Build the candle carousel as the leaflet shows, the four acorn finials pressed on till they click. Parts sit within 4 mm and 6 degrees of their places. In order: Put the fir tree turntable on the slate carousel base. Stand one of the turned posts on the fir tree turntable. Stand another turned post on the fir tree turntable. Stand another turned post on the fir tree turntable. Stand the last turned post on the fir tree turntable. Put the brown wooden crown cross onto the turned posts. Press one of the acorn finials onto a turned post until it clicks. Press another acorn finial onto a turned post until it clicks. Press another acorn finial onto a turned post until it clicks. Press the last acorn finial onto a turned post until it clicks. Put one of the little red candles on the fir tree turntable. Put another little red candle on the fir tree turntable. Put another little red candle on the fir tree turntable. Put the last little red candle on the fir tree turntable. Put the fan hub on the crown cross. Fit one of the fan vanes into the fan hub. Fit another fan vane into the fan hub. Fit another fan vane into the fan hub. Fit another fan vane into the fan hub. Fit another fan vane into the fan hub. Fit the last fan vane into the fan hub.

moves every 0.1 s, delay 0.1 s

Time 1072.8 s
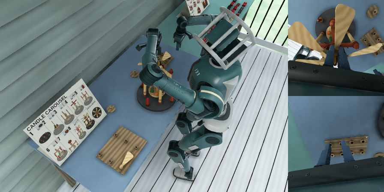C552 R564774572501600500454500411028e636726590 L513742498504600501505499600011e508686422

hold
hold
L500500500500500500510
L500500500500500500509
hold
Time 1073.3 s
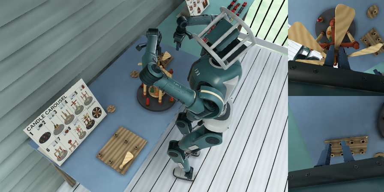C552 R564774572501600500454500411028e636726590 L513742498504600501505499600019e508685422

hold
hold
L500495500
L499488500
L498482498500501500500
L497479493500503500512
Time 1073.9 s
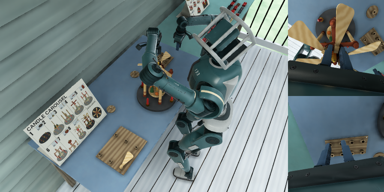C552 R564774572501600500455500411028e636726590 L513738497504600501505499600020e508684422

L492480478500510500500
L486484461500518500500
L482490448500523500500e494504453
L481496443499526500500e495509448
L481502442499527500500e496515447
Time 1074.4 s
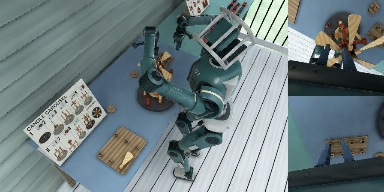C552 R564774572501600500455500411028e636726589 L507730479503600500532499595032e507685402

L480509442499527499500e498520447
L480515442499526499500
L481520444499525500500
L482524446499525500500
L482528448499524500500
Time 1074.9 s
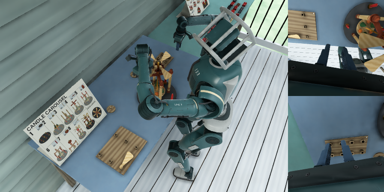C552 R564774572501600500454500411028e636726589 L497737449503600498573500569032e508698375

L482532449500523500500
L483534450500523500500e519526461
L483535451499522500500e522524463
L483534452499522500500e523523467
L483535452499523500500
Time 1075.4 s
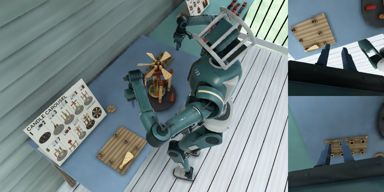C552 R564774572501600500454500411028e636726589 L488755422501600496594500533032e518713354

L483535452500523500500
L484535451500522500500
L483535451499522500500
L483535451499523500500
L483535452500523501500
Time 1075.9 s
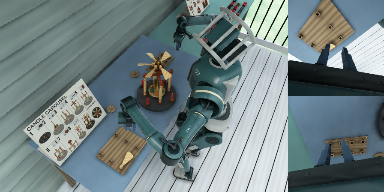C552 R564774572501600500455500411028e636726589 L479774395500600495600500493032e531722342

L483535452500522501500
L484534452499522500500
L485531457499520500500
L487527463500518501500
L490522473500513501500
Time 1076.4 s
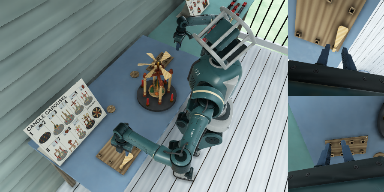C552 R564774572501600500454500411028e636726589 L471792370498600495590500456032e538726338

L494517483500508500500
L496511492500504500500
L498507497
L500503500
L500501500
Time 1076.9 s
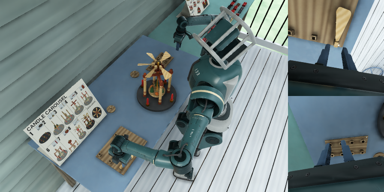C552 R564774572501600500454500411028e636726590 L468799364497600496584500446032e538726339

hold
hold
L500506500499501500500
L500513500
L500518499
L500519499500500501494
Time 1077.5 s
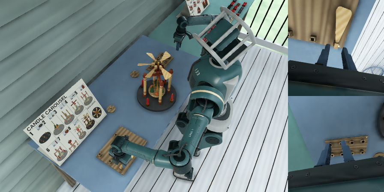C552 R564774572501600500455500411028e636726590 L468802363497600495584500446032e537727339

L500516500
L500511500500500500474
L500506500
hold
hold
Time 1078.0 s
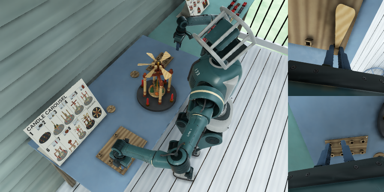C552 R564774572501600500455500411028e636726590 L468808363496600495584500446011e536728340

L500499500
L500494500
L501487501
L503479505500501500500
L506474512501503500500
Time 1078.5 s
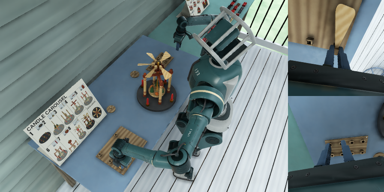C552 R564774572501600500454500411028e636726590 L469805363496600494584500446011e537727339

L511468526501506500500
L518465538500508499500
L521463546500510499500
L523463548500511499500
L523462548500511500500
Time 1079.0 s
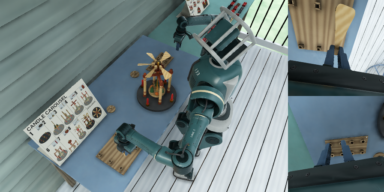C552 R564774572501600500454500411028e636726590 L476787381496600496576500435011e538725339

Re500501500 L523462548500511500500e484489509
L523462549500511499500e479486513
L522461549500511499500e476484515
L523462548500511499500e473484520
L523462549500511499500e471479524
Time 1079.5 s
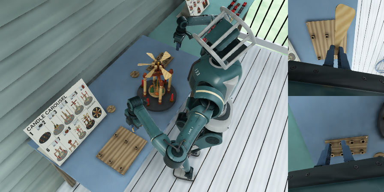C552 R564774572501600500455500411028e636726590 L488766407495600497561500421011e527718346

L523462549500511499500e470475530
L522462549501511500500e472473533
L523462548501511500500e475471536
L523462549500511499500
L523463550500511499500
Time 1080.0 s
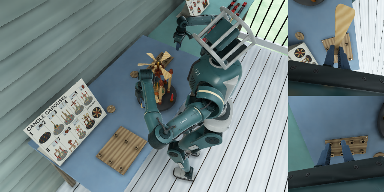C552 R564774572501600500455500411028e636727590 L500746433495600498544501410011e513704364

L523466551500511499500
L525470552501512500500e488470551
L526474553501513500500e492472553
L526479555501513500500e495476556
L526484557500513500500e498480559
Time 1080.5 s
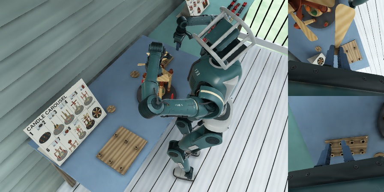C552 R564774572501600500455500411028e636727590 L514729461495600499523500403011e506689392

L527492558500513500500e501485561
L527500558501513500500e504491559
L525508552501512500500
L520514543501510500500
L513518528501506500500
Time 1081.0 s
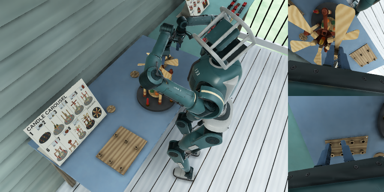C552 R564774572501600500455500411028e636727590 L527728490495600500500500400011e508685422

L506518515501504500500
L502514506
L500508502
hold
hold
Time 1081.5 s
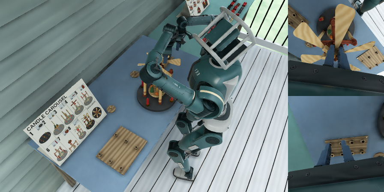C552 R564774572501600500455500411028e636727590 L530735497495600501495501400011e508687426

hold
L498503500
L497506500
L497507500
L498507500
L499507500
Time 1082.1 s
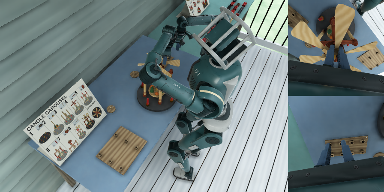C552 R564774572501600500455500411028e636727590 L529737497495600501495501400011e507689426

L500508500
L501509499
L502509499
hold
hold
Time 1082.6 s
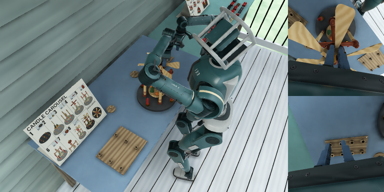C552 R564774572501600500455500411028e636727590 L529742496495600501495501400011e506690426

L500500500
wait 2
L500500500500500499500
L499500500500499498500
hold
L500500500500500499500
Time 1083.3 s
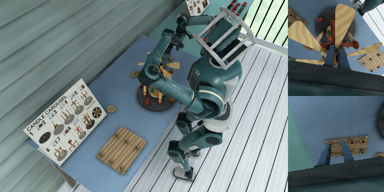C552 R564774572501600500455500411028e636727590 L529742497496600501496501400011e505691426

hold
hold
L500500500499500499500
L499500500499500498500
L500500500500500498500
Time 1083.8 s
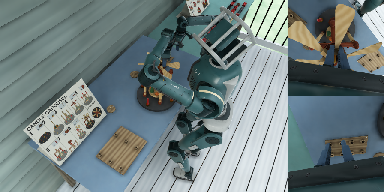C552 R564774572501600500455500411028e636727590 L529742497498600500495500400011e505691426

L500500500
hold
hold
L500500500500500500510
L500500500500500500509
hold
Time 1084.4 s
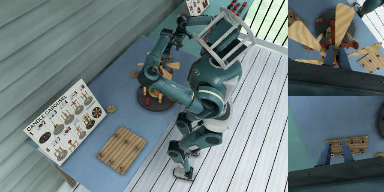C552 R564774572501600500455500411028e636727590 L529741497499600500495500400020e505692426

hold
L500497500
L500490500
L500482498e505489497
L499476494
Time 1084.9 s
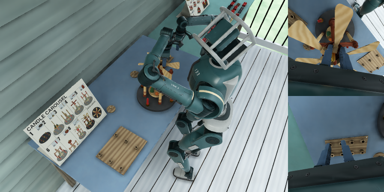C552 R564774572501600500455500411028e636727590 L529738496499600501495500400020e506689425

L496479480
L490488463
L486498448
L484507441e493511440
L484514439499500499540e496516437
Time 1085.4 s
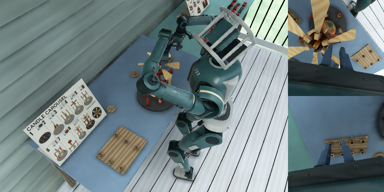C552 R564774572501600500455500411028e636727590 L524733476499600501495501400020e504690404

L484519439e500522436
L484523440e506525436
L485527441
L485530443
L485533445
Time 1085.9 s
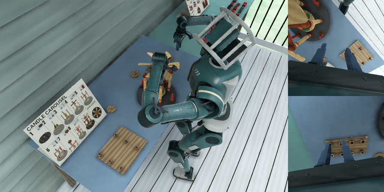C552 R564774572501600500455500411028e636727590 L516746444500600501495501400058e508704370

L486536447
L487538449
L488538453
L489535458
L491529467500500500500
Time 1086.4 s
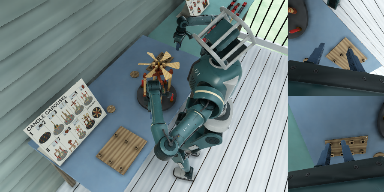C552 R564774572501600500455500411028e636727590 L509765418500600500496500400060e527721346

L494522477
L497516488
L499510495
L499505499
hold
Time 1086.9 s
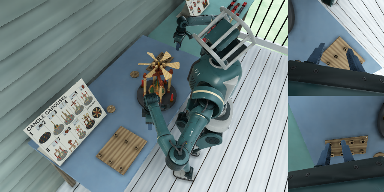C552 R564774572501600500455500411028e636727590 L507773411500600500495500400060e534724341

L500500500
hold
hold
hold
hold
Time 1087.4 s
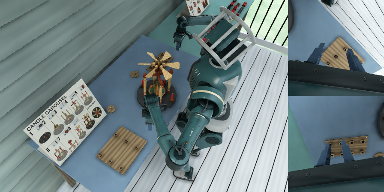C552 R564774572501600500455500411028e636727590 L507773411500600500495500400060e534724341

hold
hold
hold
hold
hold
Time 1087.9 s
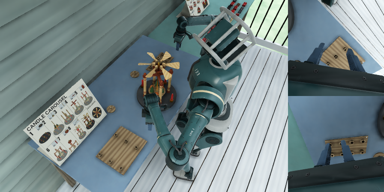C552 R564774572501600500455500411028e636727590 L507773411500600500496500400060e534724341

done
